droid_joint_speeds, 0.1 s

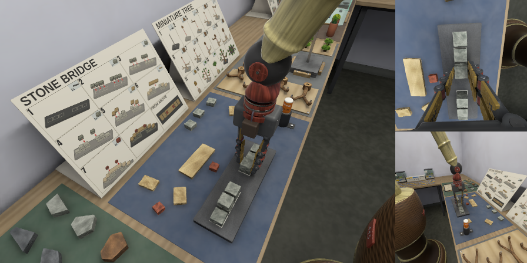R joints 4 14 43 100 0 22 -94, 500 -32 54, 1 0 -100, -100 0 -1, 33. Torso joints 265. Base. Camera 397 365 545, 39 -60 -70, -86 -51 -4

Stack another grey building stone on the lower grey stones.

[0.00, 0.00, 0.00, 0.00, 0.00, 0.00, 0.00, 0.69, 0.000, 0.000, 0.000, 0.00]
